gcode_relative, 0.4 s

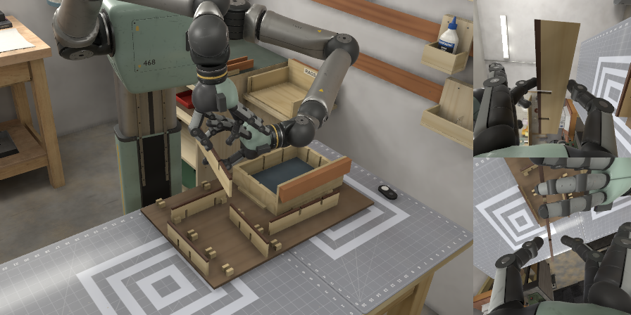R 623 -57 333, 1 11 -99, 12 99 11, 28, tips 0 -24 145, 23 102 130, 0 22 146, -23 102 130. L 547 -47 269, -8 -100 -1, 1 1 -100, 45, tips 0 32 145, 23 -83 144, 0 -30 146, -23 -78 145. Base. Camera 1470 -451 890, -75 39 -54, 44 90 4

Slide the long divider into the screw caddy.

T1 G91 G1 X-1.0 Y-2.4 Z-0.8 A0.0 B0.0 C0.0 S28.6
T2 G91 G1 X0.0 Y0.0 Z0.0 A0.0 B0.0 C0.0 S30.0
